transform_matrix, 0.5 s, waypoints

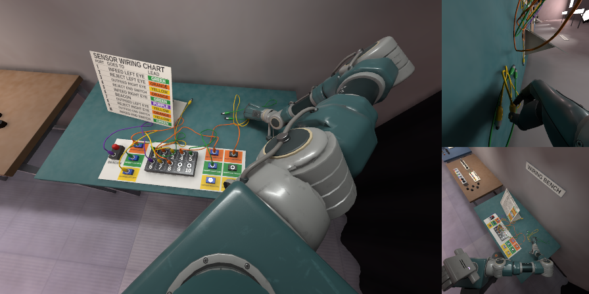R 372 -536 39, 53 -55 -65, 76 65 7, 2, tips 13 34 124, 16 59 126, 6 44 65, -10 42 57, -22 41 52. Base. Head -44 64. Camera 97 -50 695, 32 -30 -90, -70 -72 0
matrix: -0.381 0.760 0.526 0.372 0.530 0.646 -0.550 -0.536 -0.758 0.069 -0.649 0.039; gripper: 0.002; thumb: 0.013 0.034 0.124; index: 0.016 0.059 0.126; middle: 0.006 0.044 0.065; ring: -0.010 0.042 0.057; little: -0.022 0.041 0.052
base: 0.000 0.000 0.000
head: -0.770 1.114

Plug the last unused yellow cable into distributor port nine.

matrix: -0.302 0.838 0.455 0.319 0.569 0.541 -0.619 -0.603 -0.765 0.072 -0.640 0.080; gripper: 0.000; thumb: 0.015 0.046 0.121; index: 0.018 0.046 0.121; middle: 0.006 0.045 0.064; ring: -0.010 0.043 0.057; little: -0.022 0.042 0.052
head: -0.769 1.114
